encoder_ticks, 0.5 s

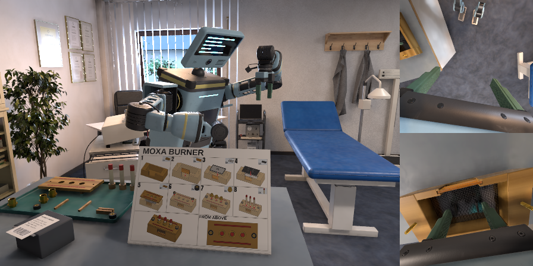R joints 101 65 -98 110 -97 79 105, 432 -344 67, 0 -1 -100, -85 -52 1, 66. L joints 121 18 -69 91 105 -115 79, 428 60 374, 0 0 -100, 0 100 0, 110. Torso joints 477. Base. Camera 1073 -1267 512, -61 77 -21, 79 62 -1
3200,2784,936,3304,944,2951,3244,66,3421,2250,1267,3087,3245,745,2952,110,477,0,0,2048

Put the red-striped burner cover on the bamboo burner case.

3271,2940,984,3404,1006,3049,3184,69,3420,2250,1267,3087,3245,745,2952,110,477,0,0,2048
